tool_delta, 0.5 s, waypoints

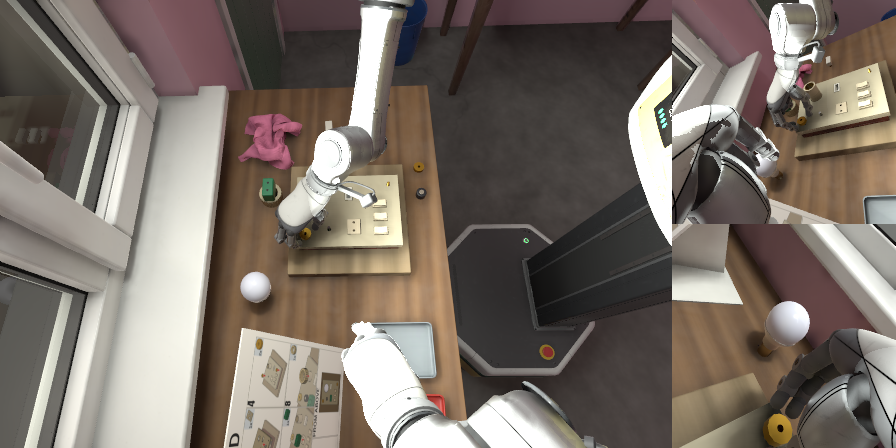R -85 784 295, 0 100 2, -83 1 -56, 33, tips 15 26 134, 25 75 135, 7 76 135, -11 44 70. L 45 582 21, 0 100 0, 50 0 -86, 74, tips 9 10 133, 16 -112 134, 6 -47 80, -11 -43 71. Base. Camera 871, -3 93 37, 100 3 0

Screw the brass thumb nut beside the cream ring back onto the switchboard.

R498502502499501398486t502509500i500491500m500491501r500500501 L500500501500500500500t500500500i500500500m500501500r500500500
